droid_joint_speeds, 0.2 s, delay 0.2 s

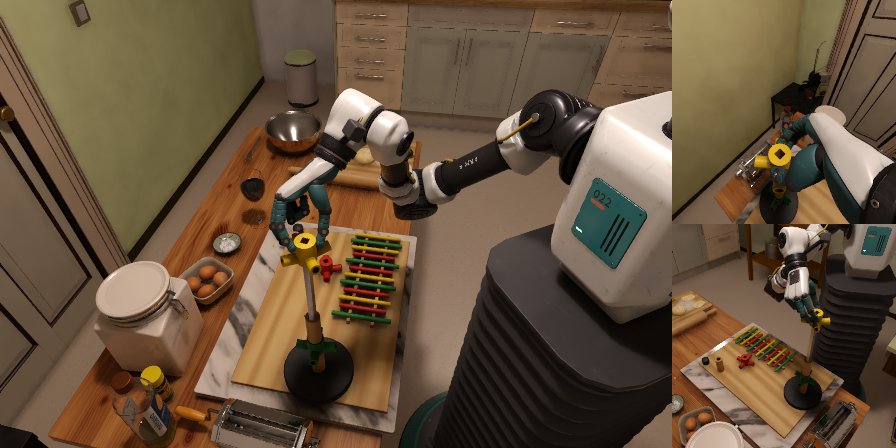R joints 26 33 137 48 -102 62, 453 -215 1196, 14 54 -83, 97 -24 1, 30, tips 15 23 124, 24 68 125, 7 68 125, -10 42 56, -22 41 51. Torso joints 432. Base. Camera 573 282 1712, -24 -69 -69, -93 36 -3

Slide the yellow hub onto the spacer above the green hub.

[-0.34, -0.10, -0.03, -0.22, 0.26, -0.19, 0.84, 0.000, 0.000, 0.000, 0.000, 0.000, 0.000, 0.000, 0.000, 0.000, 0.000, 0.000, 0.000, 0.000, 0.000, 0.000, 0.000, 0.000, 0.000, 0.00]
